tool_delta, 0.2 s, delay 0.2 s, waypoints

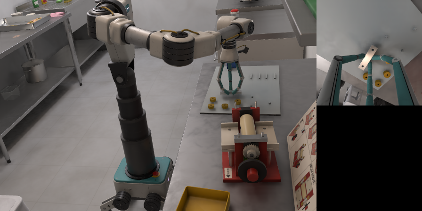R 229 689 1377, 0 100 0, -15 0 -99, 20, tips 0 -21 200, 9 10 199, -12 10 198. Base. Camera 727, -6 46 89, 99 13 0

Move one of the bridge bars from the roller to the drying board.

R500497517500500501486t500506498i498494498m503495499 B500501500
